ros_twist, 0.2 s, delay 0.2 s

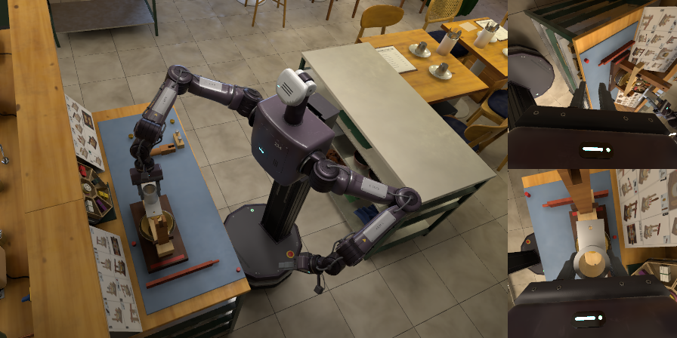R 583 -155 298, 11 32 -94, 94 -34 0, 52. L 311 350 209, 42 -58 -69, 64 -35 68, 23. Base. Camera 866 582 1490, -46 -41 -79, -77 62 13

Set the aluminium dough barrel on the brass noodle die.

right_twist: {linear: {x: -0.001, y: 0.009, z: -0.108}, angular: {x: 0.00, y: 0.00, z: 0.03}}
right_gripper: {position: 0.042}
left_twist: {linear: {x: -0.001, y: -0.003, z: 0.001}, angular: {x: 0.00, y: 0.00, z: 0.00}}
left_gripper: {position: 0.023}
cmd_vel: {linear: {x: 0.000, y: 0.000}, angular: {z: 0.00}}
